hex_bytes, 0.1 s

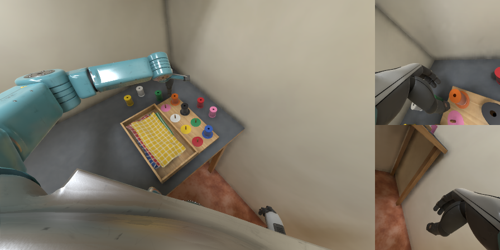R 296 704 -9, 3 100 9, 28 -10 96, 34, tips 15 22 125, 21 71 125, 4 71 126. L -82 492 504, 0 100 0, 10 0 -99, 50, tips 15 -14 124, 22 -79 125, 4 -79 126. Base. Camera 1366, 0 85 53, 100 0 0

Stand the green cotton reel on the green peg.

800800800800800800A4A80080080080080080080080080078E7C77FC8008008007AD800800800800800800800800800800800800
